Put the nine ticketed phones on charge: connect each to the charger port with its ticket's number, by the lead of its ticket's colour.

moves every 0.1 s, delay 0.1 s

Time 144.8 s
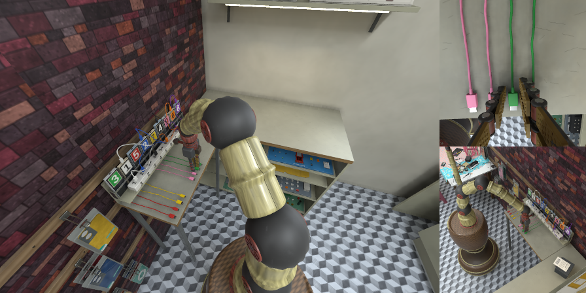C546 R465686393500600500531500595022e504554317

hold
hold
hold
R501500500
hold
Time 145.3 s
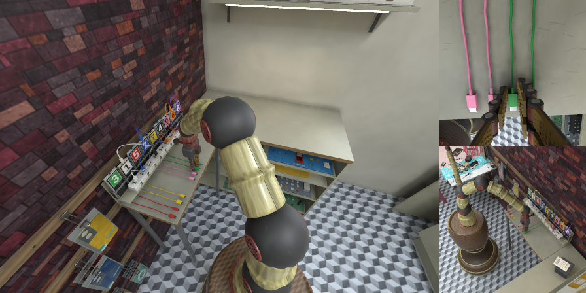C546 R465686393500600500531500595016e504554318

hold
hold
R501495500
R501486500
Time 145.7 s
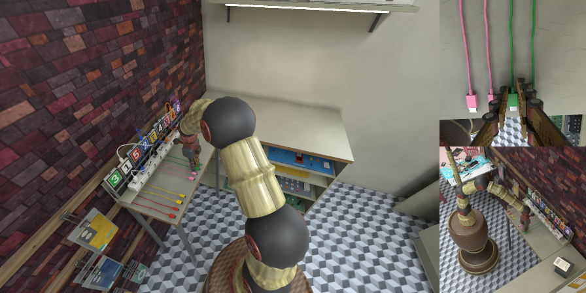C546 R464686393500600500531500595015e504554318

R498473499499500504500
R494464497496500510500
R488464495494500517500
R481470494494500524500
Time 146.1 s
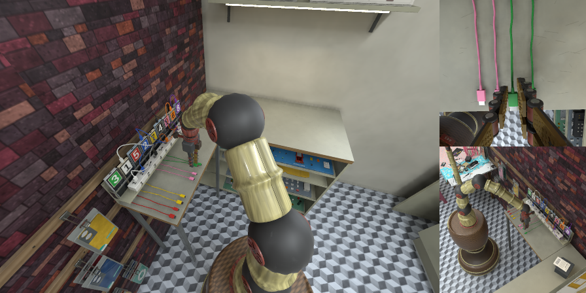C546 R463675392490600497531506595015e507550314

R475477494496500529500
R472481494498500531500
R471482494501501532500
R471483493503502532500
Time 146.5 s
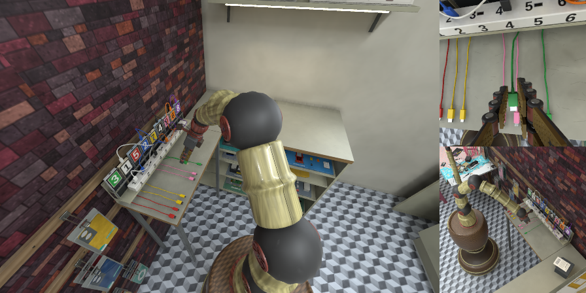C546 R451667390452588493526522594015e513548311

R471483494506503531500
R471483494508504530500
R471484494511505530500
R472485494513506529500
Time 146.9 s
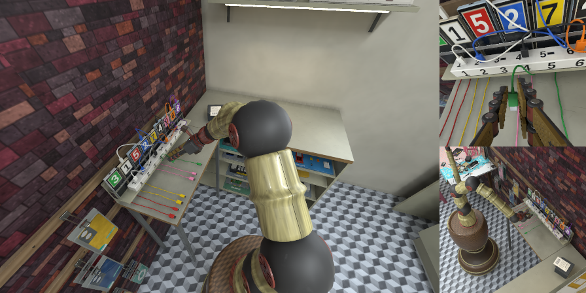C546 R439660387420560503520522595015e517550308

R472487494514507528500
R472489495516508526500
R471495497517509524500
R470500498516509522500
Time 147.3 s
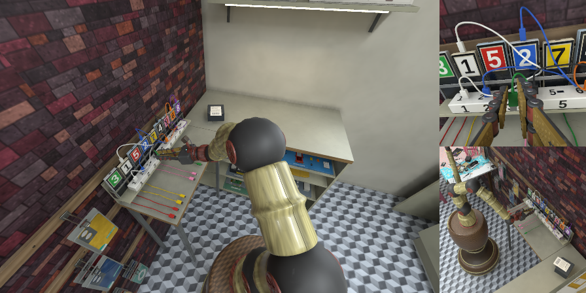C546 R427655386405523521524510597015e516558307

R472506498513508517500
R477509499507505509500
R484507498503502504500
hold
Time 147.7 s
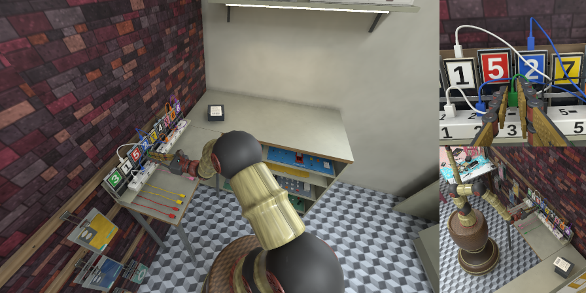C546 R416658386405501532532500595015e509570311

hold
hold
hold
hold
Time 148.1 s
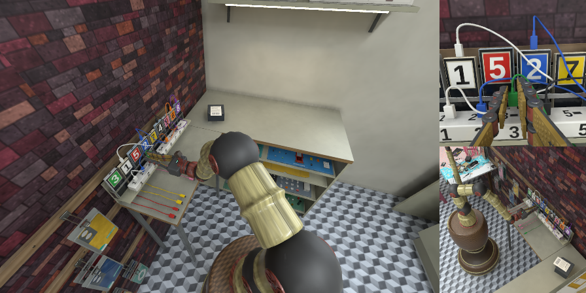C546 R415659386405500532532500595015e507571311

hold
R501499501
hold
R501498500
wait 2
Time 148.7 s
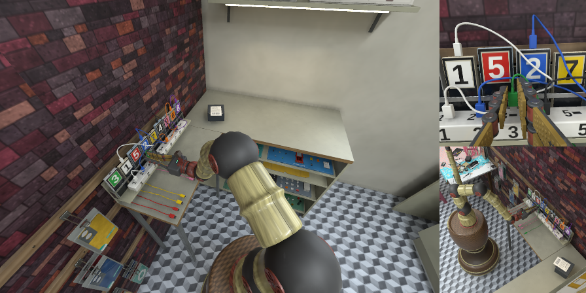C546 R415659386405500532532500595015e507571312

R501501499
R501505499
R501507498
R501506499
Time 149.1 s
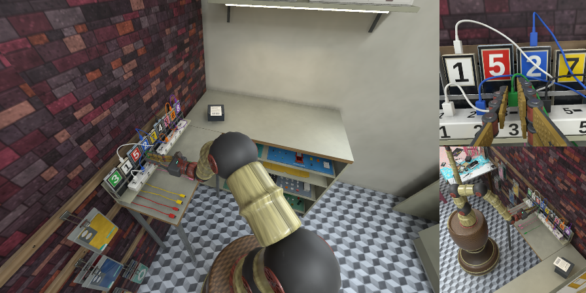C546 R415660386405500532532500595015e507572312

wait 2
R501500499
hold
R501501499
R502503500500500499500
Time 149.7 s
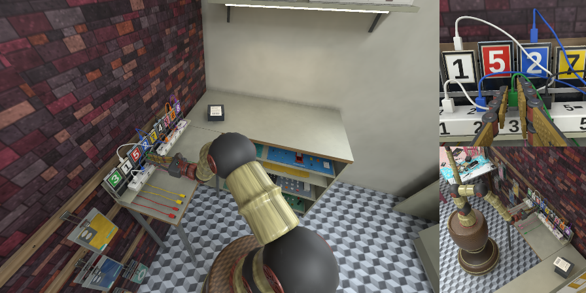C546 R414661386405500532532500595015e506573313

R503505501499501498500
R503506501
R503506500
R502507499499500498500
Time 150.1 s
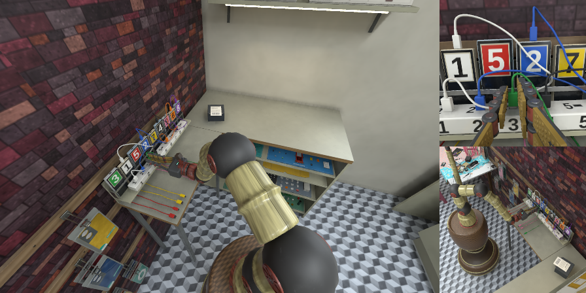C546 R415662386405500533533500595015e506574314

R502509498
R502508498
R502508498
R502507498
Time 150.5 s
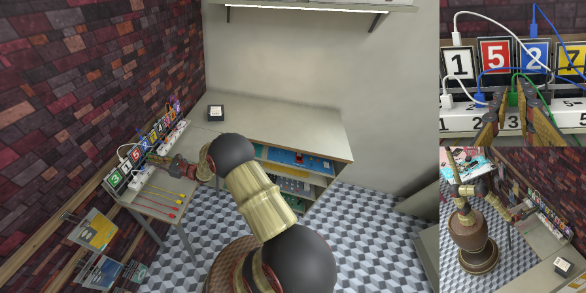C546 R414663386405500532532500595015e505574315

R502506498
R501502499499500499500
R501497499500500500500
R501496499
Re503507493
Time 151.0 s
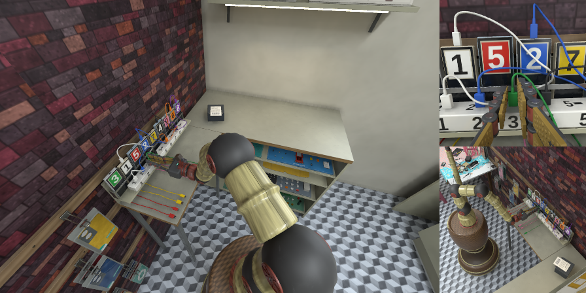C546 R415663386405500532532500595015e505574314

Re503508494
hold
hold
R501498499
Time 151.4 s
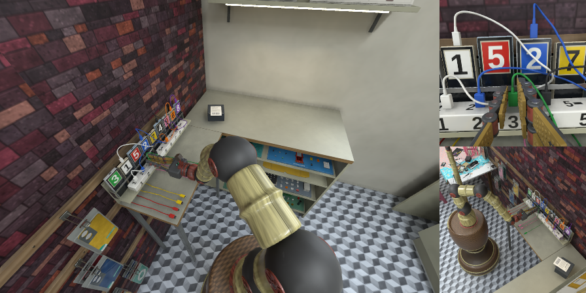C546 R415663385405500533533500595015e507575312

hold
hold
R501498499500500500500
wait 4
R501498499500500500510
R501498499500500500507
hold
hold
hold
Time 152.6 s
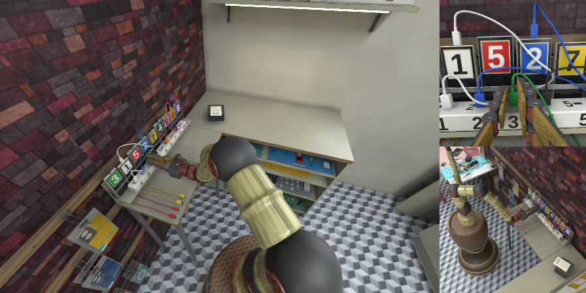C546 R415663385406501533533499594016e507575312

hold
hold
R507497499500499501500
R515494496
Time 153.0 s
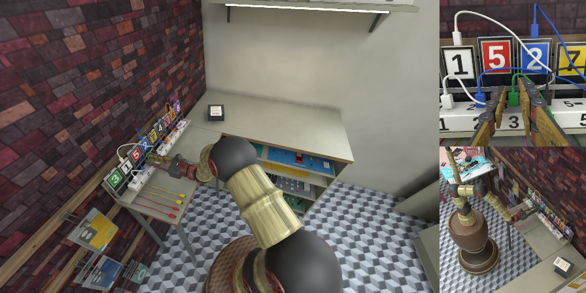C546 R415663385405500533533499595022e507575312

R526493494498499497500
R534492494495498492500
R536492499491496485500
R533495504488495479500
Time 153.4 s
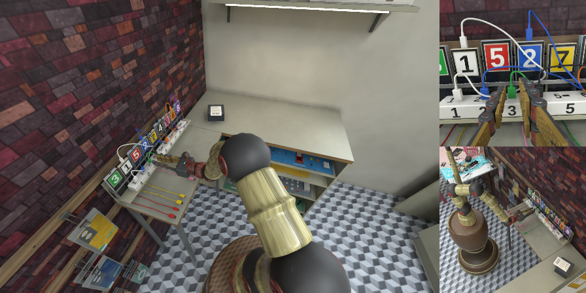C546 R426661383405509530530502595022e512570309

R531496508487495475500
R530497509488496473500
R531497510489497472500
R531499510489497472500
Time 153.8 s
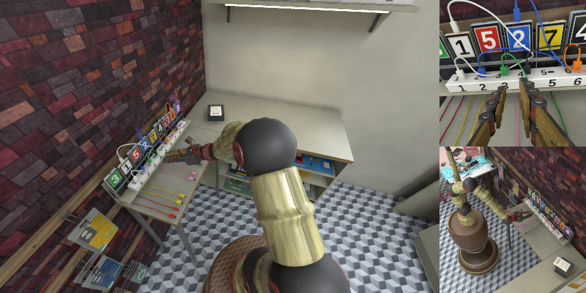C546 R438660386413545519526510596022e519555303

R532501510490498472500
R531503510492498472500
R531504510493499471500
R531505510494499471500
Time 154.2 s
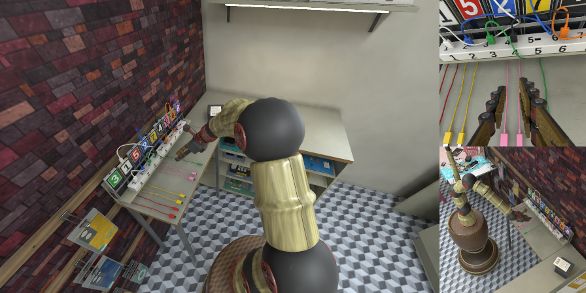C546 R451661390437577507527513595022e519546303

R531506510495500471500
R531507510496500470500
R531508510498500471500
R532509510499500472500
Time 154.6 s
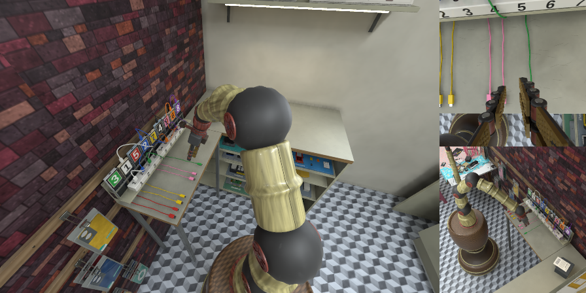C546 R464664394473596500531508595022e515544308

R529508509500500478500
R525507508501500487500
R517505505501500494500
hold
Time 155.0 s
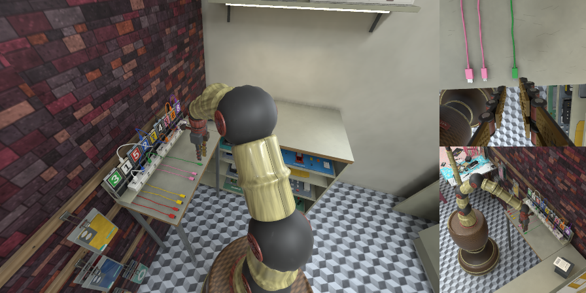C546 R475668397499600500532501595022e511546312

R502499500
hold
R500499500500500500497
R498502501
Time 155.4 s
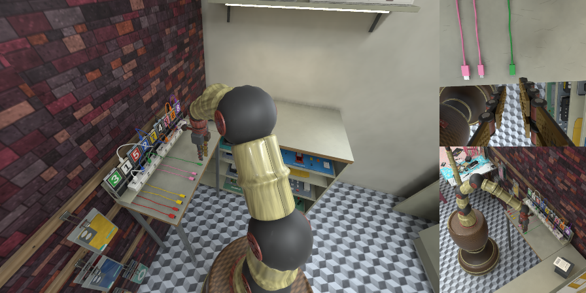C546 R476669397500600500532500595022e511546313

R494508502
R488516503
R482523505
R483526505
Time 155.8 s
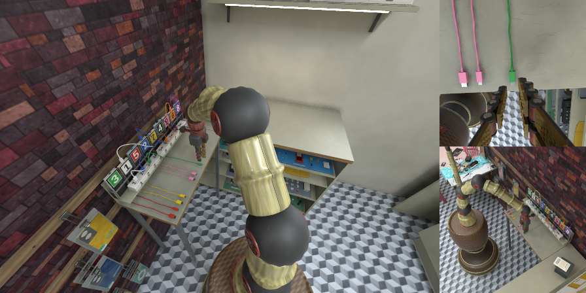C546 R472674399500600500532500595019e509548316

R488527503
R494523502
R498517500
R501509499
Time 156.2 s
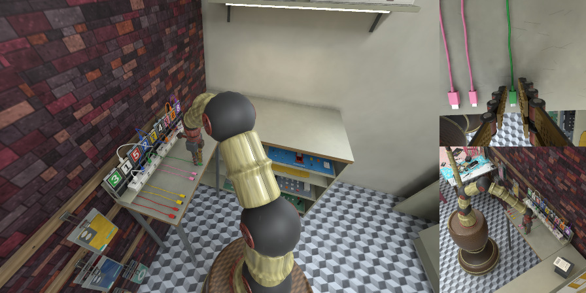C546 R468685400500600500532500595019e504554322

hold
hold
R501501499500500500481
hold
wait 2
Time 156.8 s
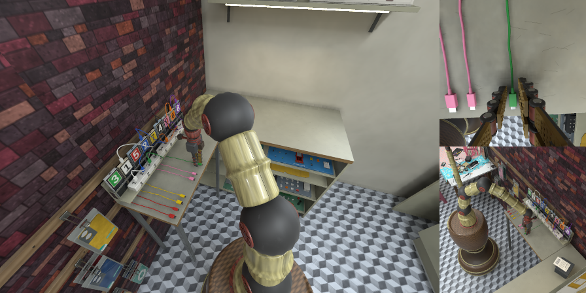C546 R468686401500600500532500595019e504555323

hold
hold
hold
hold
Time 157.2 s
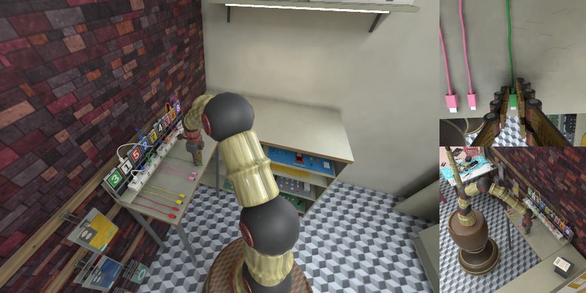C546 R468686400500600500532500595012e504555324

R502498500
R502489500
R500476498500500501500
R494461494500500504500
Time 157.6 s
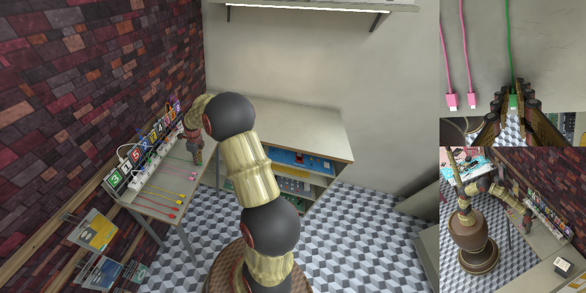C546 R468684400500600500532500595011e504554322

R487455487500500509500
R476456480500500517500
R467462473500500525500
R461466469502500529500
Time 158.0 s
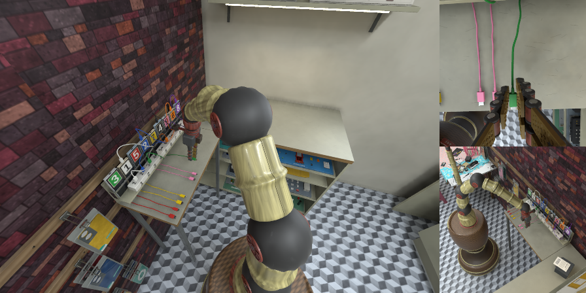C546 R460667394482598501532505595011e509546313

R460467468503500530500
R460466468504500530500
R461467469506500530500
R461468469507501530500
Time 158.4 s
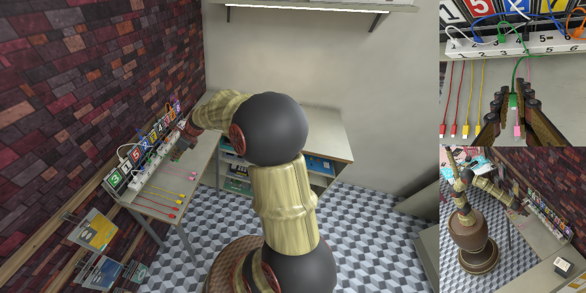C546 R443654382444582507528512595011e517541297

R461468467508501530500
R460469466510502530500
R460470466511503530500
R461470466512503529500
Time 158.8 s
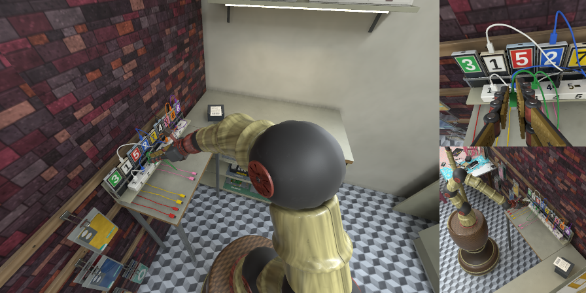C546 R425641369416551518526510596011e522542283

R461471468513504528500
R458474472513504526500
R455480478512504523500
R455491487508503515500
